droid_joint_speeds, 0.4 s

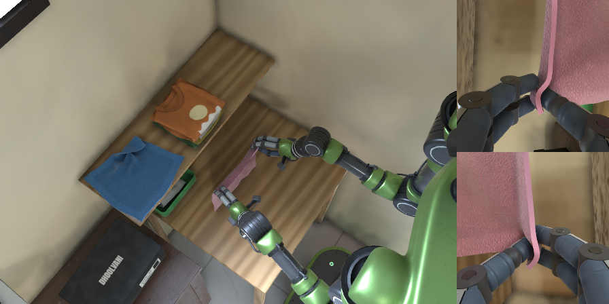R joints -6 -9 114 11 -73 -10, 586 -124 1031, 92 30 -27, 28 0 96, 0, tips 0 -6 147, 12 7 148, -12 7 147. L joints -12 -8 114 7 -72 -3, 587 90 1033, 92 -29 -27, -28 0 -96, 0, tips 0 11 146, 12 -3 148, -12 -3 148. Torso joints 738. Base. Camera 188 499 2493, 29 -34 -90, -81 -58 -4

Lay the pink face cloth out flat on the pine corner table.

[-0.01, -0.23, 0.04, 0.02, 0.07, 0.00, 1.00, 0.000, 0.000, 0.000, 0.000, 0.000, 0.000, 0.000, 0.000, 0.000, -0.05, -0.22, 0.06, 0.01, 0.04, 0.06, 1.00, 0.000, 0.000, 0.000, 0.000, 0.000, 0.000, 0.000, 0.000, 0.000, 0.000, 0.000, 0.000, 0.000]
